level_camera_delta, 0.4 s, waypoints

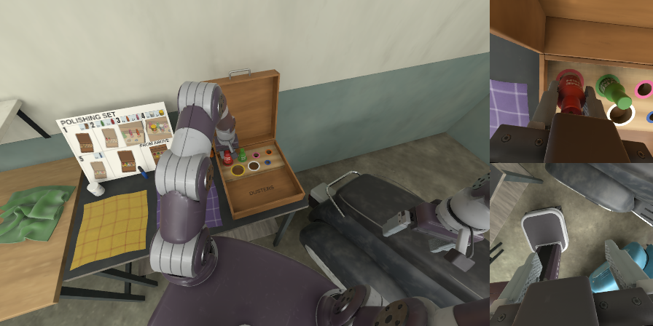R 403 494 138, 0 100 0, 93 0 -36, 94. L -81 707 570, -4 99 16, 98 1 22, 37. Base. Head 21 54. Camera 797, 0 81 59, 100 0 0

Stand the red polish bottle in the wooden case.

R500500500 L499516500500500500494 B500500500
